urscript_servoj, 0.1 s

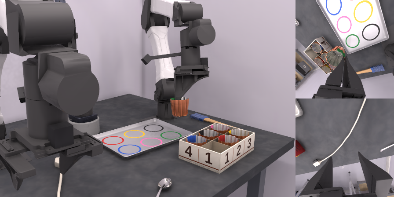R joints 2 26 72 83 91 0, 398 -293 121, -3 -1 -100, -3 100 -1, 75. L joints 18 -29 125 71 88 67, 215 199 127, 19 -11 -98, -73 65 -21, 4. Camera 878 -463 386, -74 61 -27, 64 77 0
servoj([0.0264, 0.4622, 1.2587, 1.4498, 1.5847, -0.0009]) # right
rq_move(0) # right
servoj([0.3178, -0.5016, 2.1890, 1.2374, 1.5308, 1.1674]) # left
rq_move(242) # left

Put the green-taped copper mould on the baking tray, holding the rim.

servoj([0.3346, -0.6307, 2.3240, 1.2351, 1.5326, 1.1812]) # left
rq_move(255) # left
